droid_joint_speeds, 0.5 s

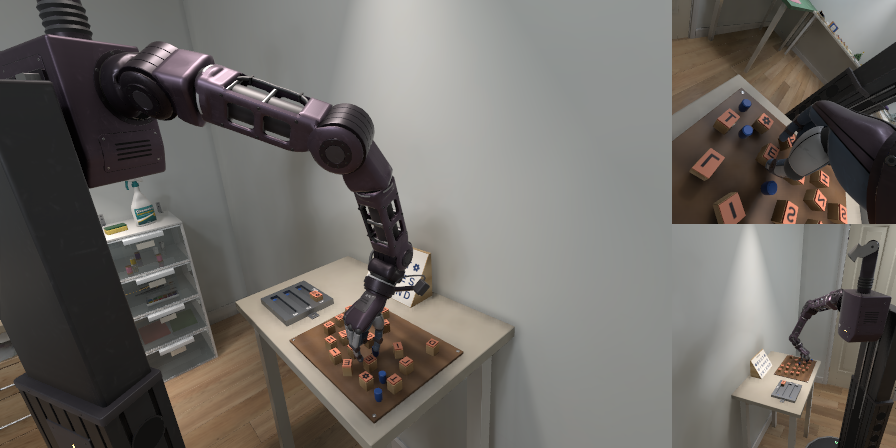R joints 33 68 -100 67 -64 59 11, 158 -441 42, 0 0 -100, -87 50 0, 17, tips 13 19 105, 13 60 105, 5 37 62, -8 34 55, -18 33 50. Torso joints 893. Base. Camera -355 -658 491, 85 42 -30, 41 -91 -11

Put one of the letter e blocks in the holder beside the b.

[-0.07, -0.13, 0.02, -0.21, 0.07, 0.00, -0.10, 1.00, 0.000, 0.017, 0.000, 0.000, -0.018, 0.000, 0.000, 0.000, 0.000, 0.000, 0.000, 0.000, 0.000, 0.000, 0.000, 0.000, 0.000, 0.000, 0.000]
